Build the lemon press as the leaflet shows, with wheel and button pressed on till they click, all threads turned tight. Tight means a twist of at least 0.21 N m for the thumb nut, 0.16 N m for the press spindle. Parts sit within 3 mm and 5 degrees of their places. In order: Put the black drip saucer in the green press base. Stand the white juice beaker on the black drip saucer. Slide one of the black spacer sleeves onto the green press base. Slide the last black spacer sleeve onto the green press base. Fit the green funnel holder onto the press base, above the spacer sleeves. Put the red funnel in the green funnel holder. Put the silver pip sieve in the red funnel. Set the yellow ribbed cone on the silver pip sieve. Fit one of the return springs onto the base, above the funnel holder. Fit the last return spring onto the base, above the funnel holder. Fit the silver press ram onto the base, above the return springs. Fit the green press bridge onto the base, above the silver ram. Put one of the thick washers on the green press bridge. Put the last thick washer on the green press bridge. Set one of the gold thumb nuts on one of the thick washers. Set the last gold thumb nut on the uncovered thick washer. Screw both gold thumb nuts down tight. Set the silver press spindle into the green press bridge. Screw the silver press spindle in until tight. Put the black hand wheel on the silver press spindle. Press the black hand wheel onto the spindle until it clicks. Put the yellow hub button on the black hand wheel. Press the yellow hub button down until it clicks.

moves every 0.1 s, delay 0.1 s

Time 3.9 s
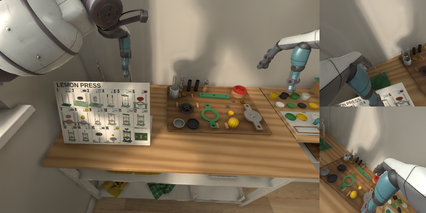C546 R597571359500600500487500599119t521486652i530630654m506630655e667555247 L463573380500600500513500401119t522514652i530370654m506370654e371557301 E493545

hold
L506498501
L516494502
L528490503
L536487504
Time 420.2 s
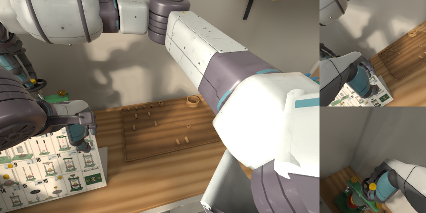C542 R375570366500600499448500585029t520533653i533580654m509584654e501525374 L443588313500600500520500402036t522470653i533414655m509414654e367578217 E448542

hold
hold
Rm500499500
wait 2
R501497502501500500500
R501493502
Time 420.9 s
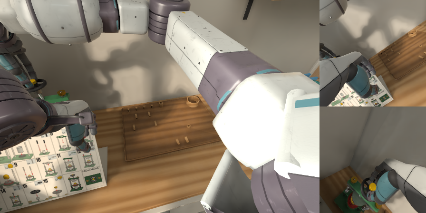C542 R375570366500600499448500585034t521531653i533585654m509585654e501525374 L443588313500600500520500402036t522470653i533414655m509414654e367578217 E448542

R501491501
R500491500t500501500m500498500
R500493500t500505500i501497500m500495500e500494499
R500496500t500508500i501493500m500492500e500494499
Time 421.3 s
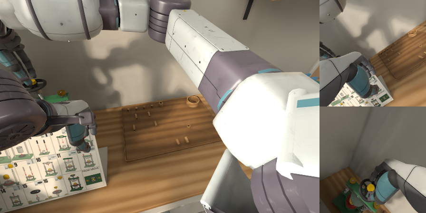C542 R375567366499600500448500585034t521531653i533585654m509585654e501523374 L443588313500600500520500402036t522470653i533414655m509414654e367578217 E448542

R500498501t500509500i500490500m500495500
Rt500503500i500497500m500495500
Rt500503500i500497500m500496500
Rt500503499i500499500m500498499
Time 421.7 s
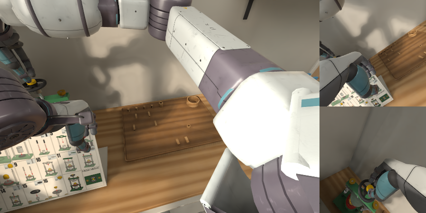C542 R376565366500600500448500585018t522539653i534577654m509577654e502522374 L443588313500600500520500402036t522470653i533414655m509414654e367578217 E448542

Rt501516495i499492498m499493497
Rt500501500i500499500m500497500
Rt500499502i500498501m500498502
Rt499496503m501498502
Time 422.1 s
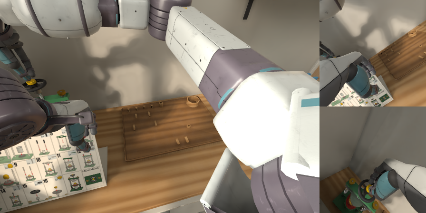C542 R376565366499600500448500585003t522548651i533573653m508571653e501522374 L443588313500600500520500402036t522470653i533414655m509414654e367578217 E448542

Rt500502501i500496500m500496500
Rt500505500i500495500m500494500
Rt500506500i500495500m500495500
Rt500505500i500495500
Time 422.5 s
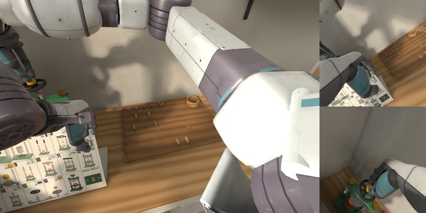C542 R376565366500600500448500585003t522546653i534570655m509568655e501522374 L443588313500600500520500402036t522470653i533414655m509414654e367578217 E448542

R500502500t500506498i499497499m500496498
R500504500t502522492i498489496m499490495
R500506500t504535483i496483492m498483490
R500506500t503528487i497486494m498487492
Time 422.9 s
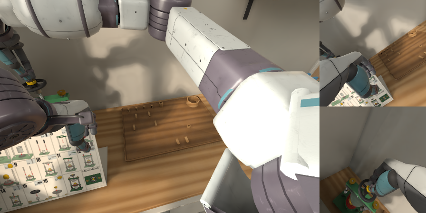C542 R376566366500600500448500585000t522553653i533565654m509564654e501522374 L443588313500600500520500402036t522470653i533414655m509414654e367578217 E448542

R500507500t504528486m499487492
R500509500t506535481i496482492m499484491
R499511501
R499513501
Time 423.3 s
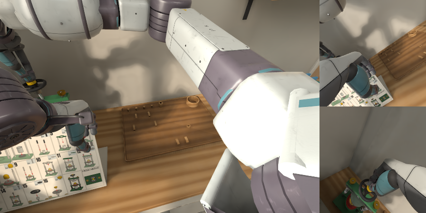C542 R375567366499600501448499585000t522556652i533565654m510562653e501523374 L443588313500600500520500402036t522470653i533414655m509414654e367578217 E448542

R500515501
R500517501t504534482m497485491
R500519501
R500521501t505535481
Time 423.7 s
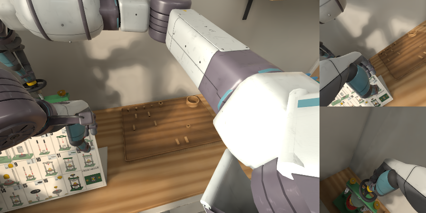C542 R375567367498600501448498585000t522555652i533564654m509562653e501524375 L443588313500600500520500402036t522470653i533414655m509414654e367578218 E448542

hold
hold
hold
R500504501500500499500 Lt500504500i500496500m500496500
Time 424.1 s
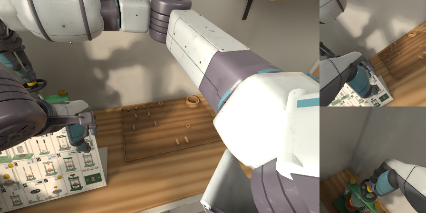C542 R375567367497600501448498585000t522556652i532564654m508561653e501524375 L443588313500600500520500402036t522470653i533414655m509414654e367578218 E448542

R500487501500500500500e503489499 Lt500507500i500493500m500492500
R500473501 Lt500510500i500490500m500490500
R501462499 Lt500511500i500489500m500489500
R501460498 Lt500511500i500489500m500489500
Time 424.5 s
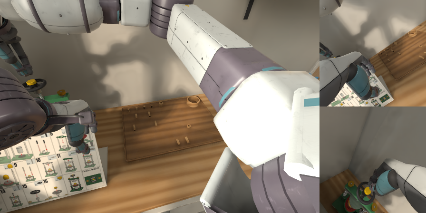C542 R376560366497600501448498585000t522556651i533565654m508561653e503520374 L443588313500600500520500402053t522479653i533405655m509405654e368578217 E448542

R500455500t505533482i497483492e497479494 Lt500511500i500489500m500489500
R499457500t502512495i500501500m501504500e497477493 Lt500511500i500490500m500489500
R500460501t499466506i504533505m502541506 Lt500511500i500490500m500490500
R500468500t499442504i502553503m501565503 Lt500511500i500490500m500490500
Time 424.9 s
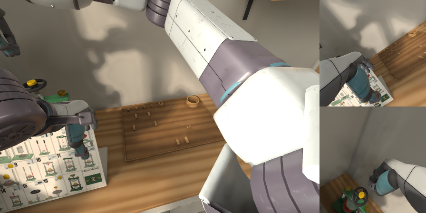C542 R376541366497600501448498585000t523557651i534568655m509565653e502512372 L443588313500600500520500402081t521493653i533391655m509390654e367577217 E448542

R500473500t500438500i500552498m500553500 Lt500511500i500489500m500489500
R500481500t500459495i497533495m499529496 Lt500511500i500490500m500489500
R500487500m500511497 Lt500510499m500489500
R500495500 Lt500508499i500495500m500491500
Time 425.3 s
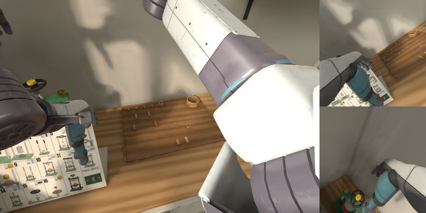C542 R376530366497600501448498585115t522491653i534625655m509627655e500507370 L443588313500600500520500402110t521508653i534376655m509376654e367578217 E448542

Li500494499m500495500
hold
hold
R500500500
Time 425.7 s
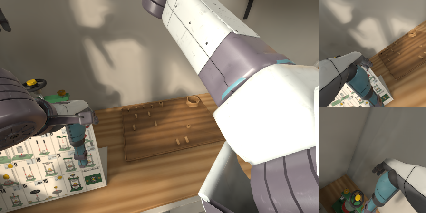C542 R376529366497600501448498585119t521487652i534629653m509631654e500507369 L443588313500600500520500402119t521513652i534371654m509370654e367578217 E448542

hold
hold
hold
hold
